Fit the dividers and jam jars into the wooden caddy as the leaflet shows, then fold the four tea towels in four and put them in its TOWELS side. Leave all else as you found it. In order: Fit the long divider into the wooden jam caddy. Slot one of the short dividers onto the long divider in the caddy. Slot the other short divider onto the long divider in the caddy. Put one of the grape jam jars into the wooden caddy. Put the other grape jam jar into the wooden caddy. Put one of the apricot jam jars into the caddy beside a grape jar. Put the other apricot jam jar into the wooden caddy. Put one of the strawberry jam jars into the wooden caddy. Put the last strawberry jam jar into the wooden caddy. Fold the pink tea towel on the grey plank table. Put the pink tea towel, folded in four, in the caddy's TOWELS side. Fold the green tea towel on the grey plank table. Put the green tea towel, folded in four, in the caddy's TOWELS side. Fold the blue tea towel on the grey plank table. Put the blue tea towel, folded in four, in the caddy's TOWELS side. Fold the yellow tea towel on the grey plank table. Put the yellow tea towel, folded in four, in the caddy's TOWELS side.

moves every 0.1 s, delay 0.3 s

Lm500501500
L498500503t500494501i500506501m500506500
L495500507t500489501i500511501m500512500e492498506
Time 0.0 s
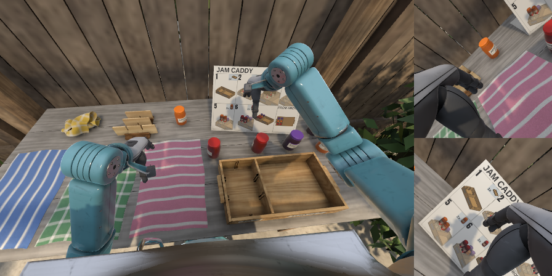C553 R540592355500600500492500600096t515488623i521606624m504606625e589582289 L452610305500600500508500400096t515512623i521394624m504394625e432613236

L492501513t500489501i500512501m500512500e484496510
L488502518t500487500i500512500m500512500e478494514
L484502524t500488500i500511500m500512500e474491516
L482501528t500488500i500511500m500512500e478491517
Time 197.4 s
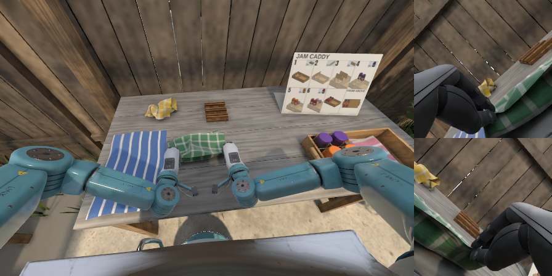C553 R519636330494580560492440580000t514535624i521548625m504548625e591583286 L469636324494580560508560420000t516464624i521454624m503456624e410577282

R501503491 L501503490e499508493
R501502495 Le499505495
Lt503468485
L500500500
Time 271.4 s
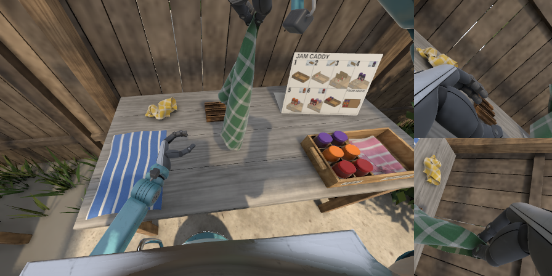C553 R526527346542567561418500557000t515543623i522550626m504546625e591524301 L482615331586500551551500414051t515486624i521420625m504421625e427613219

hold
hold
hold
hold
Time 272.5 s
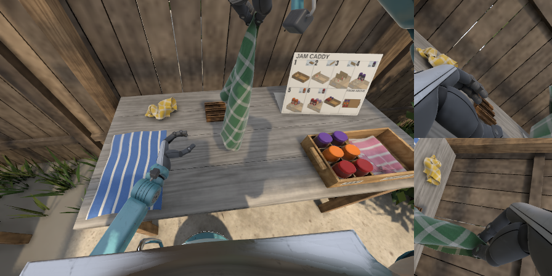C553 R526527346542567561418500557000t515543623i522550626m504546625e591524301 L482615331586500551551500414051t515486624i521420625m504421625e427613219

R503500500500486500500 L504499503500505499500t500499500i500501500m500501500
R503500500500484500500 L505498503500506500500t501494500i500505500m500503500
R503500499500483500500 L505499503500506500500t501486497i500510498m500507499
R503500499500483500500 L505499503500506500500t500502500i500499500m500500501
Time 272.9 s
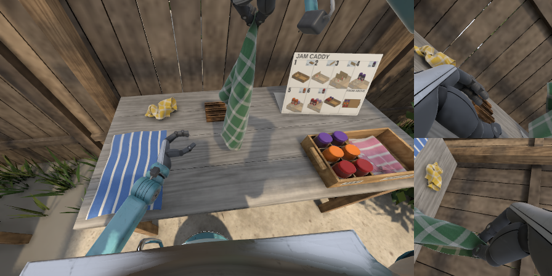C553 R526528346535567566412500547000t515543623i522550626m504546625e595526299 L483615331588500547547500412043t515482624i521424625m504424625e425613221

R503500500500483500500 L505499503500506500500t499505501m500498501
R503501501499483500500 L505498503500506500500m500496501
R503501500499483500500 L505498503500506500500
R503500500500483500500 L504499503500506500500
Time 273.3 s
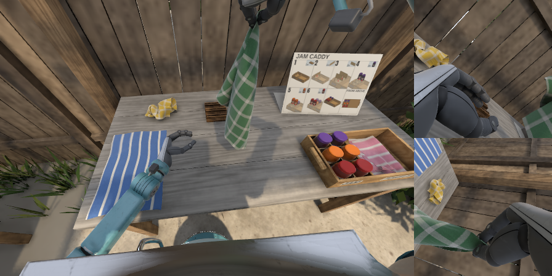C553 R527528346518567572403500525000t514543623i522549625m504546625e602530296 L485615332592500540540500408026t516471623i521432624m504429625e419612227

R503499500500483500500 L505499503500506500500
R503500501500483500500 L505499504500506500500
R503500501500483500500 L505498504500506500500
R503500501500483501500 L505498503500506500500
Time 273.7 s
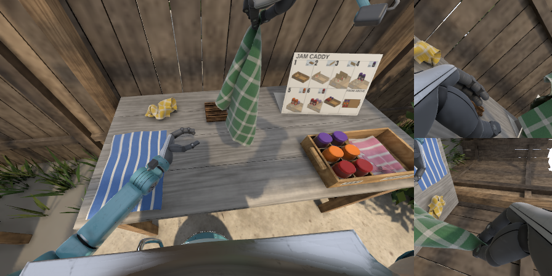C553 R527528346500567574400500500000t514543623i522549625m504546625e606534293 L488614333595500532532500405040t515480624i521426625m504425626e413609234

R503500500500483500500 L505499503500506500500
R503500500500483500500e498503502 L505499503500506500500
R502500501500482500500 L505499503500506500500
R502500501500482500500 L505499503499506501500
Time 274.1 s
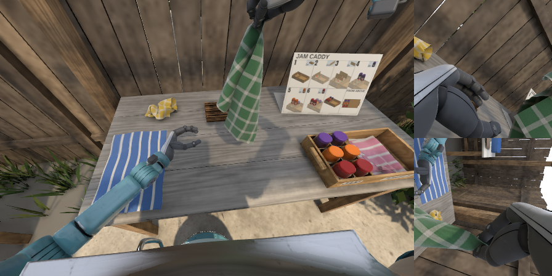C553 R528527346482567572403500476000t514543623i522548625m504546625e607537292 L490613334597500524524500403040t515481625i521426625m504425626e409606241

R502500501500483500500 L505498503500506500500
R502500501500483499500 L505499503500506500500
R502501502500483499500 L505499503500506500500
R502500502500483500500 L505499504500506500500
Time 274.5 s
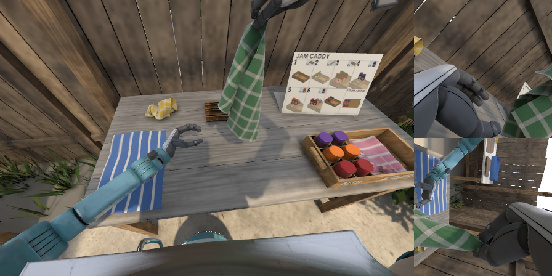C553 R528527346464567565412499452000t514543623i522548625m504546625e606539293 L492613335599500515515500401040t515481625i521425625m504425626e405602248

R502500502500483500500 L505498503500507500500
R503500501500483500500 L505499503500506501500
R502500502500483500500 L505499503500506501500
R502500502500484500500 L505499503500506500500
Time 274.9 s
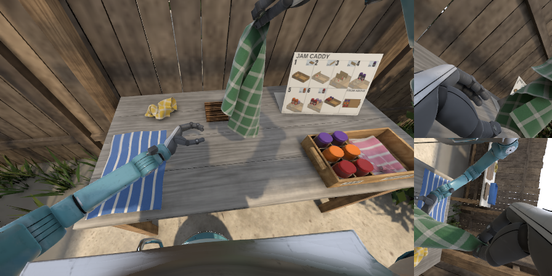C553 R529527346449567554426500432000t514543623i522548625m504546625e601539297 L494612336600499507507500400040t515481625i521425625m504425626e404598255

R501500502500486499500 L504498504500505500500
R501500501500488499500 L504499503500504500500
R501500501500491499500 L503499502500504500500
R501501500500493500500
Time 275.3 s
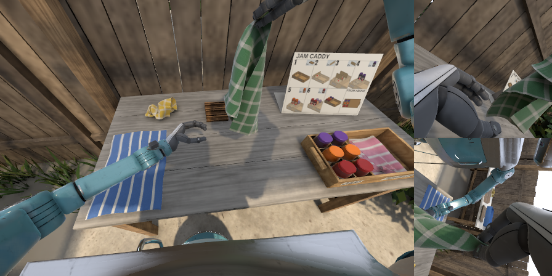C553 R529527346437567540445499416000t514543623i522548625m504546625e594537301 L496612337600500498498500400040t515481625i521425625m504425626e403593262

L501500500
hold
R500499500
hold
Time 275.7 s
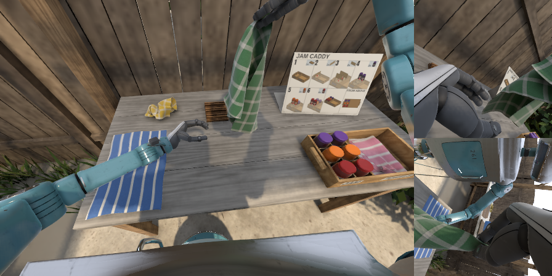C553 R529527346433567531458499409000t514543623i522548625m504546625e589535303 L497611338600500492492500400040t515481625i521425625m504425626e404590266

hold
hold
hold
hold
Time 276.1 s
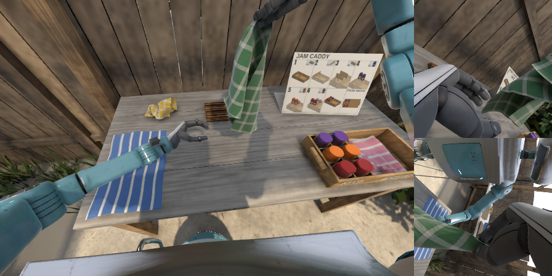C553 R529527346432567531458499409000t514543623i522548625m504546625e588534303 L498611338600500492492500400040t515481625i521425625m504425626e404591266

hold
hold
hold
hold
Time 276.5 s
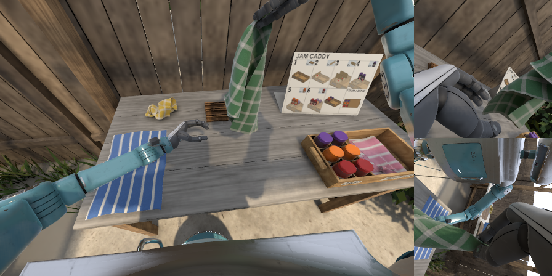C553 R529527346432567531458499409000t514543623i522548625m504546625e588534303 L498611338600500492492500400040t515481625i521425625m504425626e404591266

hold
hold
hold
hold
hold
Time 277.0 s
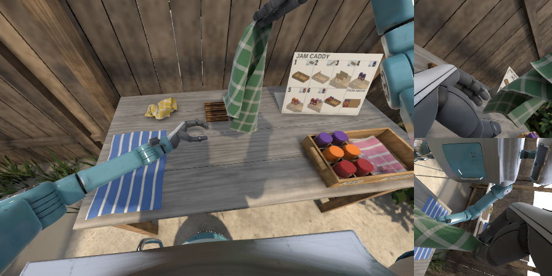C553 R529527346432567531458499409000t514543623i522548625m504546625e588534303 L498611338600500493493500400040t515481625i521425625m504425626e404591266

hold
hold
hold
hold
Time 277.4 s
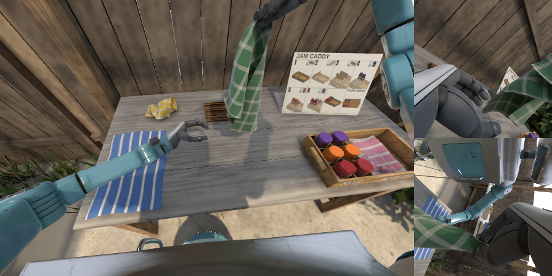C553 R529527346432567531458499409000t514543623i522548625m504546625e588534303 L498611338600500493493500400040t515481625i521425625m504425626e404591266

hold
hold
hold
hold
hold
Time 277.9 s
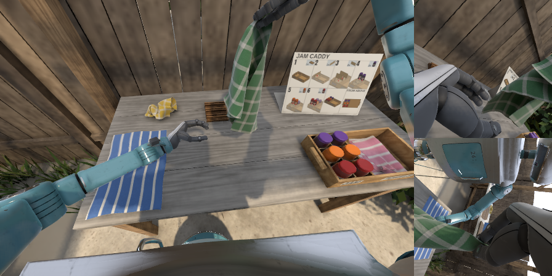C553 R529527346432567531458499409000t514543623i522548625m504546625e588534303 L498611338600500493493500400040t515481625i521425625m504425626e404591266

hold
hold
hold
L505499501t500498500i500501500m500502500
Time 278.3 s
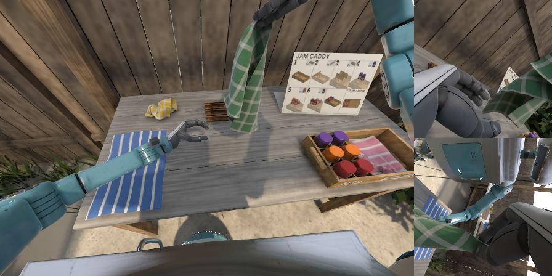C553 R529527346432567531458499409000t514543623i522548625m504546625e588534303 L498611338600500493493500400040t515481625i521425625m504425626e404591266

L510499502t500495500i500504500m500505500
L517498504
L522497505t500499500i500500501m500501500
L528496506500499500500t501492498i500504499m500503499
L531497506t500499500i500502500m500501500
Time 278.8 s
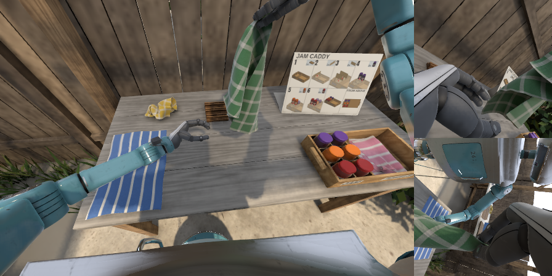C553 R529527346432567531458499409000t514543623i522548625m504546625e588534303 L500611338600500492492500400037t515479625i521427625m504427626e405591267

L533497504t501495499i500505499m500503499
L533497503500499500500t501491498i500507499m500504499
L529498501t500502500i500499500m500499500
L524499500i500498501m500498501
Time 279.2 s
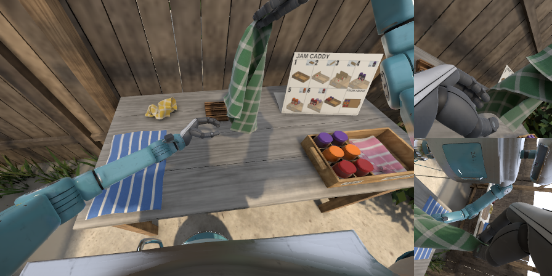C553 R529527346432567531458499409000t514543623i522548625m504546625e588534303 L510610340600500493493500400027t515473624i521431625m504431625e413593270

L518499499i500496501
L513500499
hold
hold
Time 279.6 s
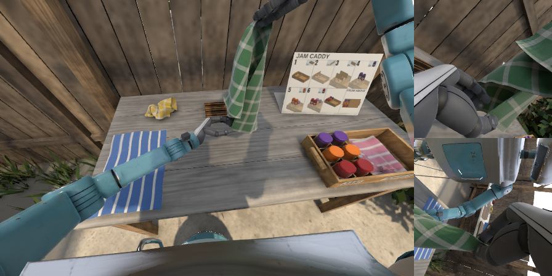C553 R529527346432567531458499409000t514543623i522548625m504546625e588534303 L523609341600500494494500400025t516472623i521432625m504431625e423595272

L500499500
hold
hold
L500500500t500496501i500505500m500506500
hold
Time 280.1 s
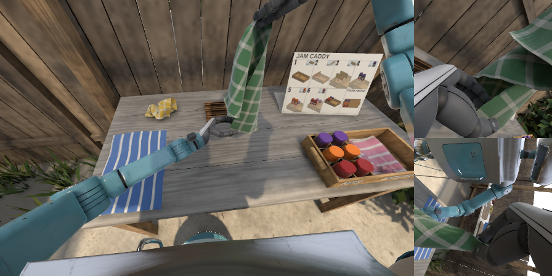C553 R529527346432567531458499409000t514543623i522548625m504546625e588534303 L526609341600500494494500400030t515475624i521431625m504430626e426596272

Li500506500m500506500
Lt500495500i500506500m500506500
Lt500494500i500506500m500506500
Lt500494500i500506500m500506500
Lt500494500i500506500m500506500
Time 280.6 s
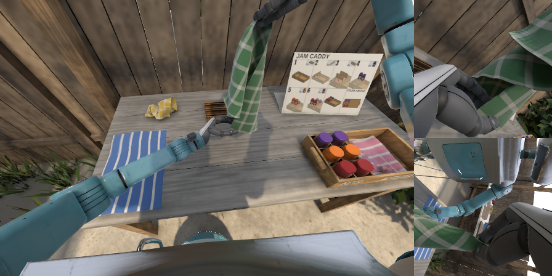C553 R529527346432567531458499409000t514543623i522548625m504546625e588534303 L526609341600500494494500400021t515472625i521436626m504436626e426596272

Lt500494500i500506500m500506500
Lt500494500i500506500m500506500
Lt500494499i500505499m500505499
Lt500493498i500505498
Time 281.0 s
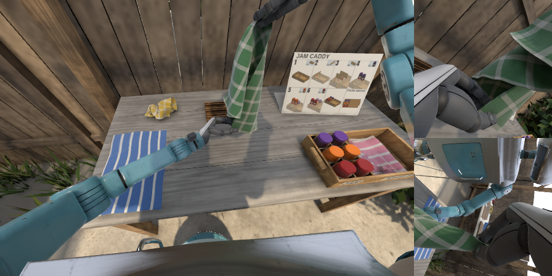C553 R529527346432567531458499409000t514543623i522548625m504546625e588534303 L526609341600500494494500400008t515466625i521443626m504443626e426596272

Lt502480492i499514494m500507496
Lt503470485i498521490m501511494
Lt504466483i497524489m501511494
hold
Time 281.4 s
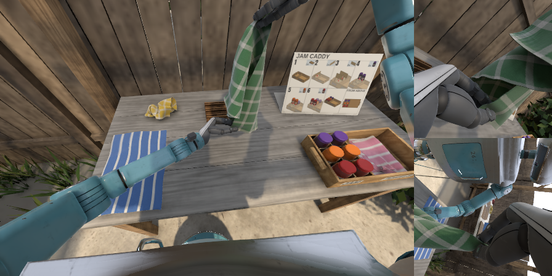C553 R529527346432567531458499409000t514543623i522548625m504546625e588534303 L526609341600500494494500400000t516461625i522447626m504449626e426596272

hold
Lt505467483i498524488m499510495
hold
hold
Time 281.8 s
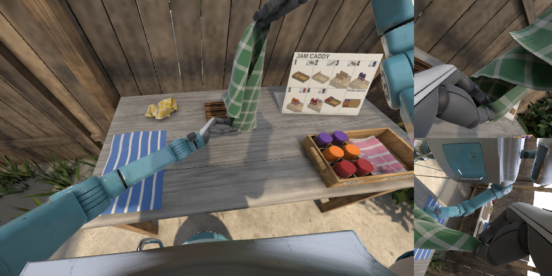C553 R529527346432567531458499409000t514543623i522548625m504546625e588534303 L526609341600500494494500400000t514459624i521448626m506451625e426596272

Lt506466483i498525488m503509495
hold
hold
Lm501510494
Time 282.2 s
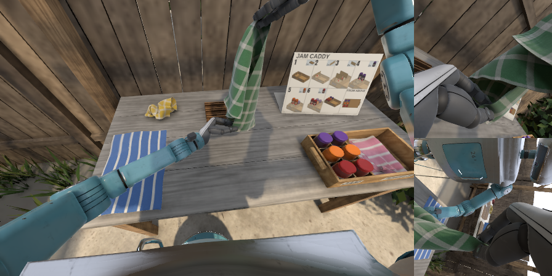C553 R529527346432567531458499409000t514543623i522548625m504546625e588534303 L526609341600500494494500400000t514459624i521448626m502452624e426596272

hold
hold
hold
Lt505465482
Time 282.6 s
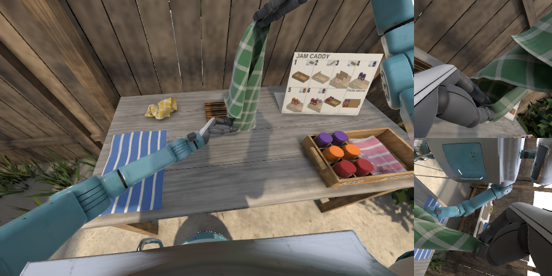C553 R529527346432567531458499409000t514543623i522548625m504546625e588534303 L526609341600500494494500400000t514460625i521448626m504452625e426596272

hold
hold
hold
hold
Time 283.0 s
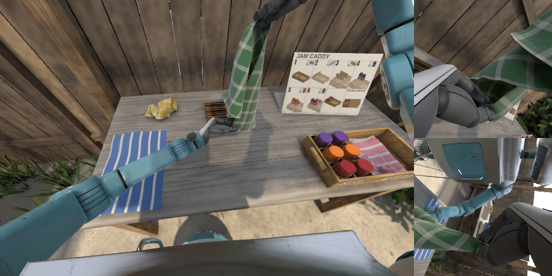C553 R529527346432567531458499409000t514543623i522548625m504546625e588534303 L526609341600500494494500400000t514459625i521448626m504452625e426596272

hold
hold
hold
hold
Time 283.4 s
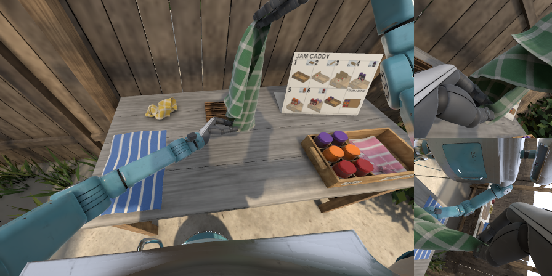C553 R529527346432567531458499409000t514543623i522548625m504546625e588534303 L526609341600500494494500400000t514459625i521448626m504452625e426596272

hold
hold
hold
hold
hold
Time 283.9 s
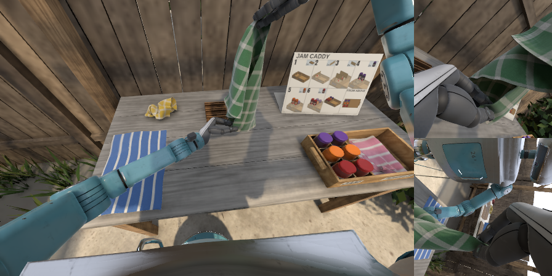C553 R529527346432567531458499409000t514543623i522548625m504546625e588534303 L526609341600500494494500400000t514459625i521448626m504452625e426596272

hold
R500501499500502499500e506499497 L497499499500499501500
R501502499499505499500 L493498498500498503500
R501502498498509499500 L488496496500497504500
R502503498497512499500 L485495495500496505500
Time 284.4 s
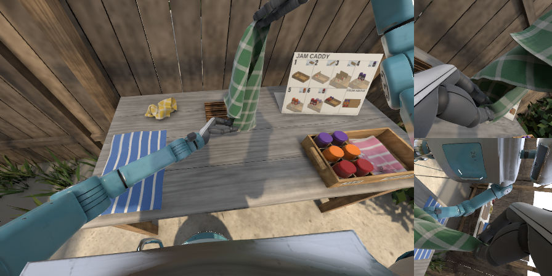C553 R529527346432567531458499409000t514543623i522548625m504546625e588534303 L526609341600500494494500400000t514459625i521448626m504452625e426596272

R502504497497515499500 L481494494499496507500
R502505497496517498500 L479493493499495507500
R502505497496518498500 L478492492500495507500
R502505497496518498500 L478492492500495507500
